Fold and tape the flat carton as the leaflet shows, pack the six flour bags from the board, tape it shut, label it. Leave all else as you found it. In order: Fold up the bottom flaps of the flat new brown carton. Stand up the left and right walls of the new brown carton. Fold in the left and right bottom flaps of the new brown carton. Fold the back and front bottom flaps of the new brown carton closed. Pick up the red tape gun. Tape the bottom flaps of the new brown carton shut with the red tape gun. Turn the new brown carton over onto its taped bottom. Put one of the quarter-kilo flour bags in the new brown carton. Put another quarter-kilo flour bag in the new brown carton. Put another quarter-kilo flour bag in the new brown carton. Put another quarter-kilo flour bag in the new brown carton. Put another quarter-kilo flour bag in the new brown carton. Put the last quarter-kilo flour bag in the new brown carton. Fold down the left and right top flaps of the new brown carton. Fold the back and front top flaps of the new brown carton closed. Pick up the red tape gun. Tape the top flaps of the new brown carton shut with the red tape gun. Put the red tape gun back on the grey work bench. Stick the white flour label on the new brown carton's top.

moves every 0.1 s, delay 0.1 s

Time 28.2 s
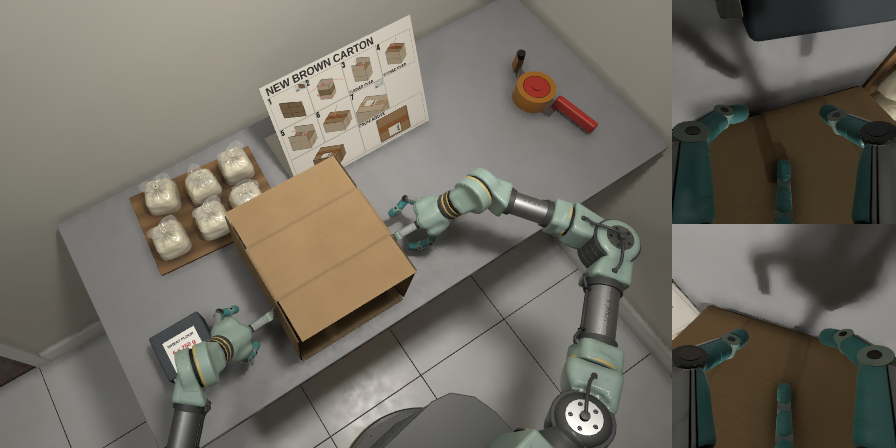C566 R536790372437578493515503401087t500448647i545526647m457526647e636747344 L453790319529580553415495553088t500552647i545474646m455474647e432755218

R494468503m492504500 L499469506
R494464503m491504500 L499465506
R494460502m490505500 L500461505
R496458500m489505500 L501459503
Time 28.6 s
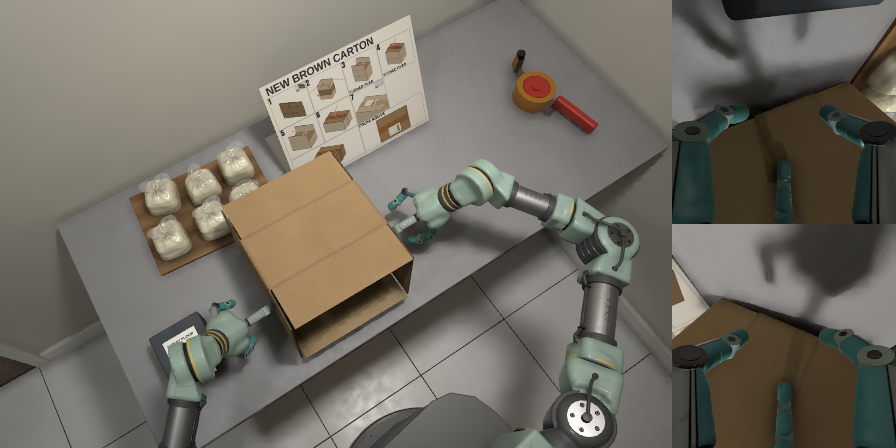C566 R535782374437578493514503401086t500448647i545526647m458525647e634744345 L452782320529580553415495553089t500552647i545474646m454473647e432750220

R497456497 L503456501
R499454495m488506500 L504454498
R500451493 L505451497
R500449491500500499500m487507500 L505451493499500499500m488495499
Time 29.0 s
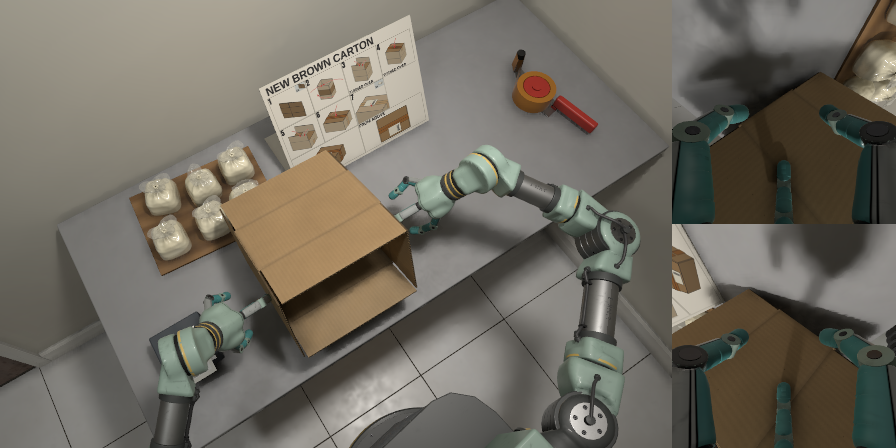C566 R535770375438578493514503401086t500448647i545526647m457524647e633739346 L452769321529580553415495553089t500552647i545474646m454473647e432742222

R498449488498499498500m487507499 L505451489498499498500
R492454485494497496500m487508499 L502455482494498496500
R485462481490495493500 L499462473490496493500
R476472476485493489500m486509499 L494472464485494489500m489495499
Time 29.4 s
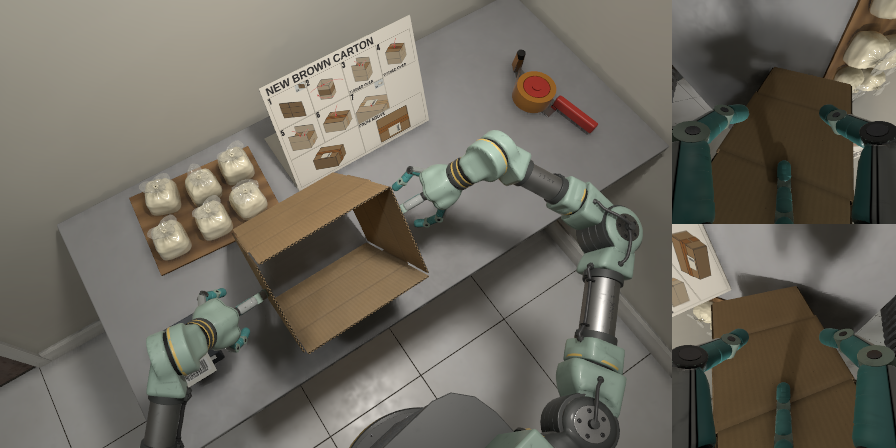C566 R535756372439578492515501401087t500448647i545526647m457524647e630733347 L452755318530580552415498553089t500552647i545474646m454474647e432734222

R468482472480492484500 L489483454480492485500
R461489468477490481500m485509499 L486491447476491482500
R457493466475489479500 L485496443474490480500
R457495466476489479500m484509499 L485497444475490479500m490494499
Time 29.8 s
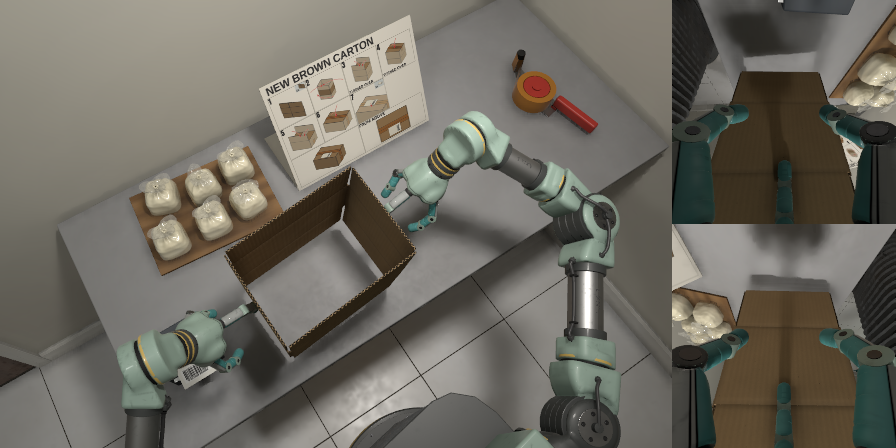C566 R528750366451583472521480404087t500448647i545526647m457525647e615726350 L449749306538584539412518545089t500552647i545474646m453474647e431727217

R461495468478490480500 L487497448477491480500
R467495472482492483500m484510498 L490497457480493483500
R475495477486494487500m484510498 L494497467485495487500m490493499
R483495483491496491500 L498497479490497491500m491493499
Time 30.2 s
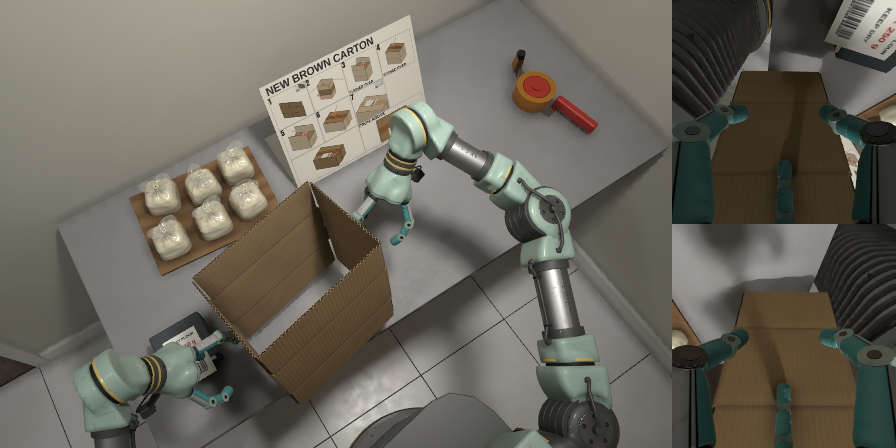C566 R516749357472581448523453415088t500448647i545526647m455525647e590720350 L444749289552582523416546528089t500552647i545474646m454475647e429724211

Rm485510498
L503499495
R498497494499499499500
hold
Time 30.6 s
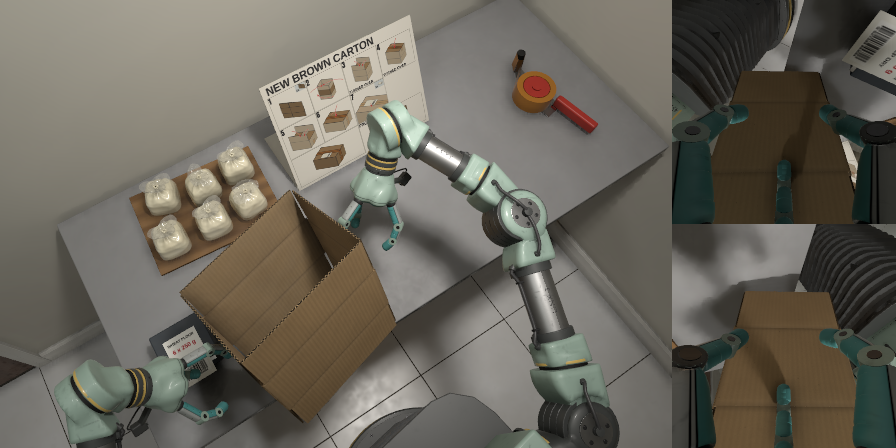C566 R512749353480578441521445419088t500448647i545526647m455526646e581717347 L443748283558579519419554521088t500552647i545474646m455474646e429724208

Rm485510499
hold
L504499501
R499494495e493494498 L504495501e502495508
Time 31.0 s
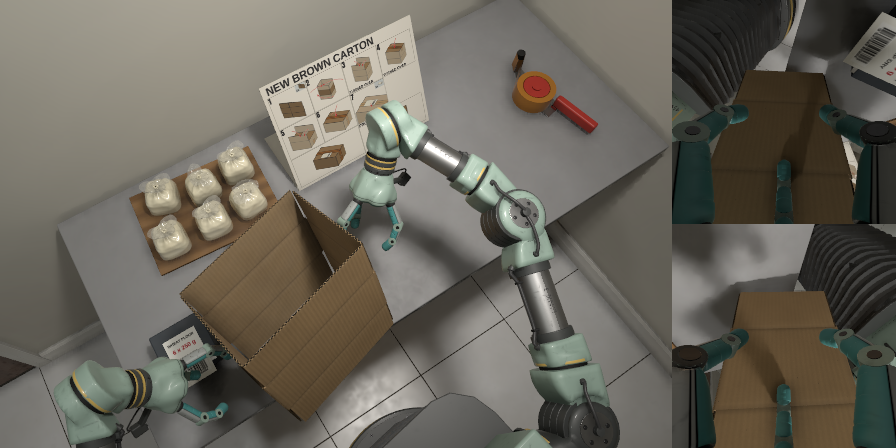C566 R512749353481578441521444420089t500448647i545526647m454526646e580717347 L443748283558579518419555521088t500552647i545474646m455474646e429724208

R499487495m486510499e493487498 L505488501m489493500e502488508
R499477495e493478498 L505479501e502479508
R500468495e492471497 L505470501e502471509
R500465495e492469497 L504467501e502469509
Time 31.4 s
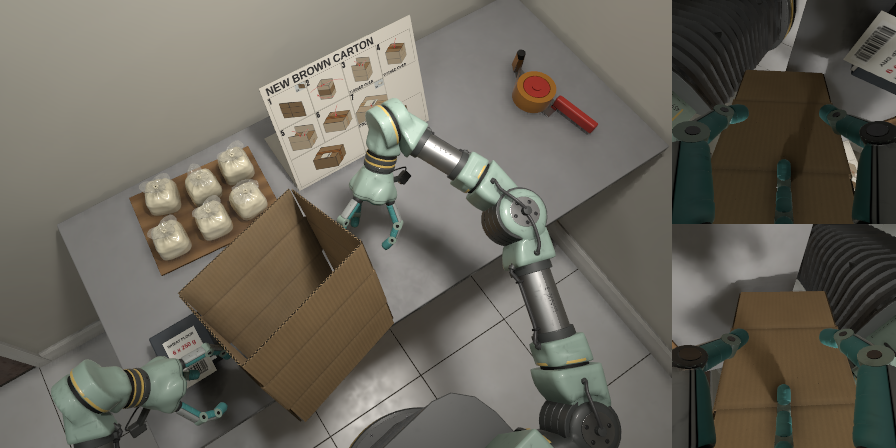C566 R512746353481578441521444420089t500448647i545526647m454526646e580714347 L443745283558579518419555521088t500552647i545474646m456474647e429722208

R500466495e492469497 L504468501m488492499e502469509
R499469496e492472498 L504471501e502471508
R499469496e493472498 L504471501m487492499e502470508
R499469495e493472498 L504471501e502470508
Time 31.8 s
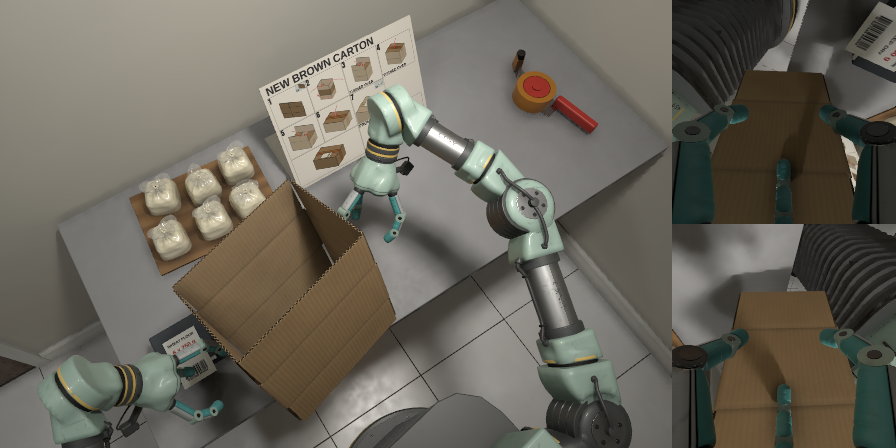C566 R512736353481578441521444420089t500448647i545526647m454526647e580705347 L443736283558579518419555521088t500552647i545474646m456474647e429712209

R500471495e494473498 L504473501e502472508
R500477495e495477499 L505478501e501477507
Re495485500 Lm486492498e501484507
hold
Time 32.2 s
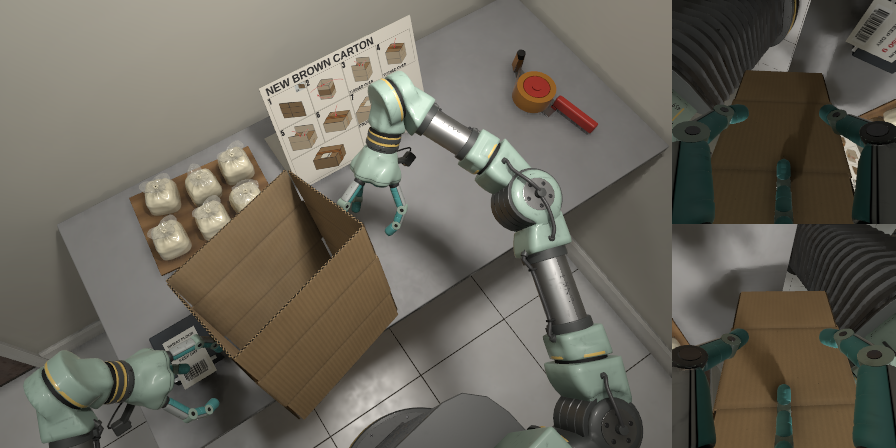C566 R512728353480578441521444420089t500448647i545526647m454526647e580697347 L443728283558579518419555521088t500552647i545474646m456474647e429704208

hold
Lm486492498
hold
hold
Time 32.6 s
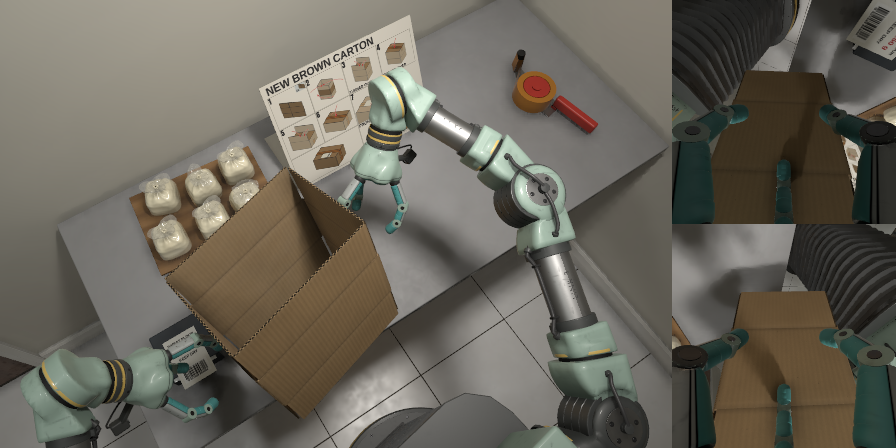C566 R512727354480578441521444420089t500448647i545526647m455526647e580695347 L443726283558579518419555521088t500552647i545474646m455474646e429702208

Lm486492499
hold
L504499501 B500498500
B501496500
B502495499
B502494499
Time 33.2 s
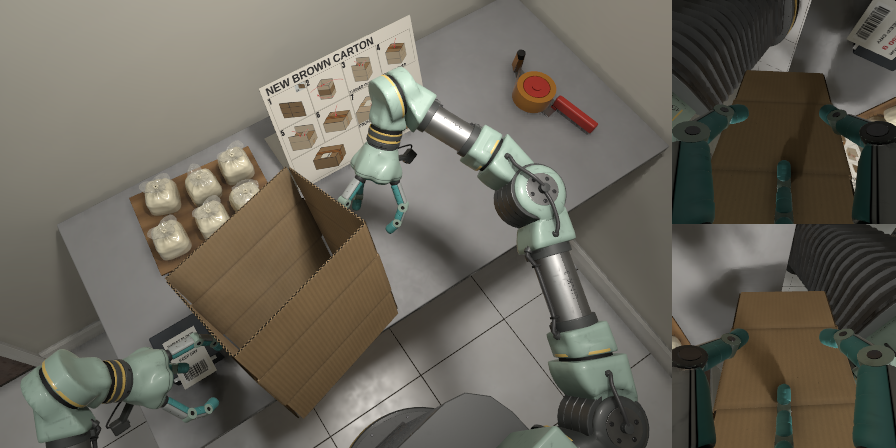C566 R512727354481578441521444420089t500448647i545526647m455526647e581695348 L443726283558579518419555521089t500552647i545474646m455474646e429702209

B502492499
B502491499
B502490499
B503490499
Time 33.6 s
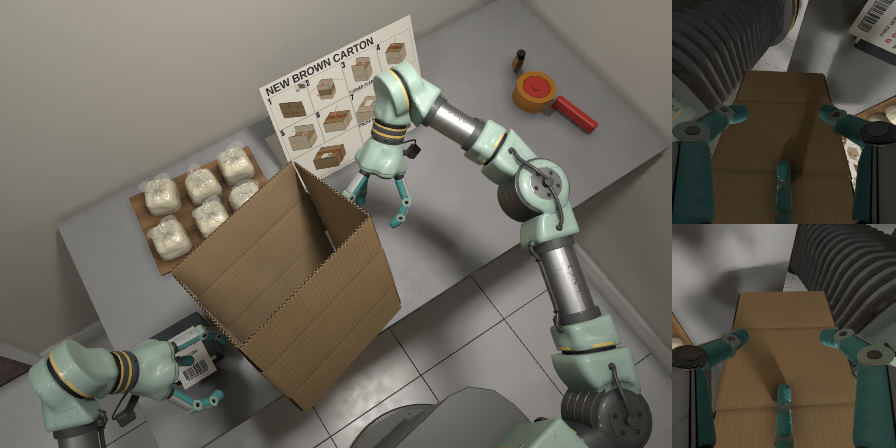C566 R515727357480578441521444420089t500448647i545526647m455526647e583695350 L445726287558579518419555521089t500552647i545474646m455474646e431702212

B503490499
B503490499
B502490499
Lm486492500 B502490499
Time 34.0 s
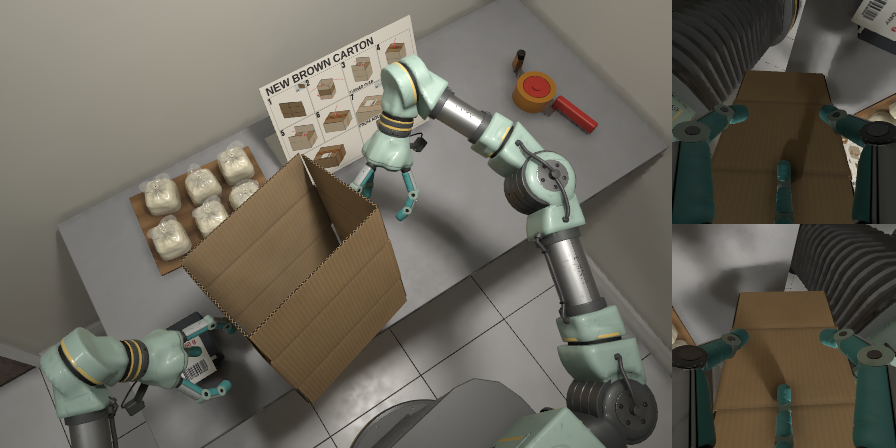C566 R518727361480578441521444420089t500448647i545526647m455526647e586695354 L448726291558579518419555521089t500552647i545474646m455474646e434702216

B502491499
B502493499
Lm486492499 B502494499
B501495499
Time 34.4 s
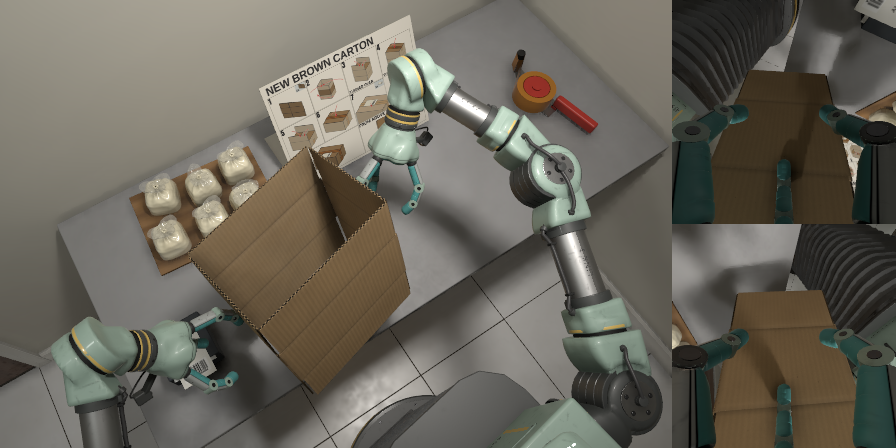C566 R521727364480578441521444420089t500448647i545526647m455526647e588695357 L451726294558579518419555522088t500552647i545474646m455474647e436702219

Rm485509499
B501499500
Lm485492498
B501498500
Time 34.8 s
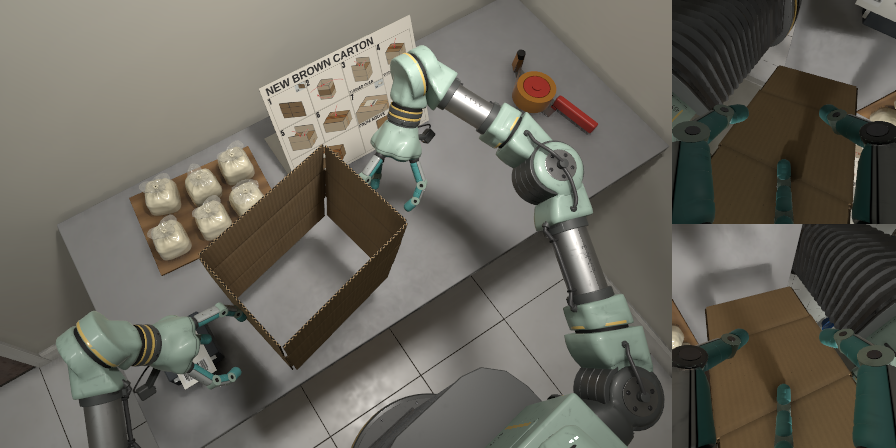C566 R522727365480578441520444420089t500448647i545526647m454526647e589695358 L451726295558579517419555522088t500552647i545474646m455474647e437702220

Rm486510499 B500496500
B501494500
B502493499
B502492499
